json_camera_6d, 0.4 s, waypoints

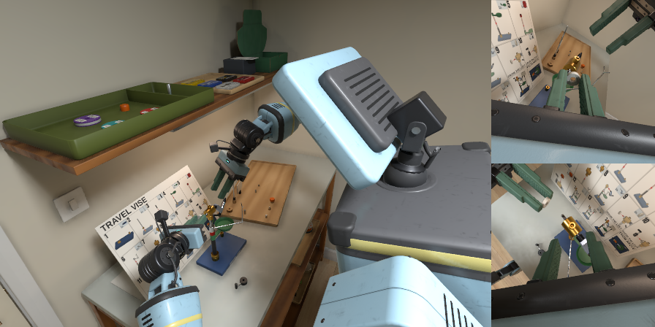R -87 88 845, -46 85 24, -55 -49 68, 37. L -141 169 794, 28 -29 92, 94 -13 -32, 19. Base. Camera 782, -4 -88 -48
{"right": {"position": [-0.087, 0.088, 0.845], "rotation": [-0.694, -0.182, -0.697, -0.553, -0.486, 0.677], "gripper": 0.037}, "left": {"position": [-0.141, 0.169, 0.794], "rotation": [-0.211, -0.949, -0.233, 0.938, -0.130, -0.321], "gripper": 0.019}, "base": [0.000, 0.000, 0.000]}

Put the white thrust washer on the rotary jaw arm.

{"right": {"position": [-0.095, 0.093, 0.864], "rotation": [-0.599, 0.239, -0.764, -0.789, -0.337, 0.513], "gripper": 0.037}, "left": {"position": [-0.152, 0.192, 0.807], "rotation": [-0.258, -0.900, -0.352, 0.828, -0.018, -0.560], "gripper": 0.000}, "base": [0.000, 0.000, 0.000]}
